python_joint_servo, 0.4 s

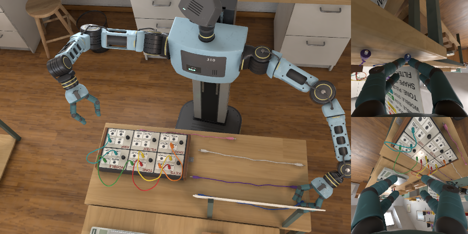R joints 135 79 -107 91 120 -84 -120, 495 -365 303, 42 46 -78, -74 68 0, 46, tips 19 -31 131, 19 31 131, -19 31 131, -19 -31 131. L joints 90 74 -121 54 -4 58 -11, 555 507 31, 63 -56 -53, 67 74 0, 4, tips 19 4 129, 19 -16 132, -19 -30 131, -19 30 131. Torso joints 645. Base. Camera 978 199 1383, -45 -19 -87, -26 96 -8
right.servo_j([2.351, 1.382, -1.860, 1.591, 2.098, -1.466, -2.102])
right.gripper.move(0.046)
right.move_thumb(0.019, -0.031, 0.131)
right.move_index(0.019, 0.031, 0.131)
right.move_middle(-0.019, 0.031, 0.131)
right.move_ring(-0.019, -0.031, 0.131)
left.servo_j([1.566, 1.287, -2.113, 0.939, -0.064, 1.005, -0.198])
left.gripper.move(0.004)
left.move_thumb(0.019, 0.004, 0.129)
left.move_index(0.019, -0.016, 0.132)
left.move_middle(-0.019, -0.030, 0.131)
left.move_ring(-0.019, 0.030, 0.131)
torso.move(0.645)
base.move(0.000, 0.000, 0.000)

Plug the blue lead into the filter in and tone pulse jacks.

right.servo_j([2.351, 1.381, -1.860, 1.590, 2.098, -1.466, -2.102])
left.servo_j([1.603, 1.385, -2.114, 1.065, -0.126, 0.969, -0.184])
left.gripper.move(0.000)
left.move_thumb(0.019, 0.000, 0.128)
left.move_index(0.019, -0.011, 0.130)
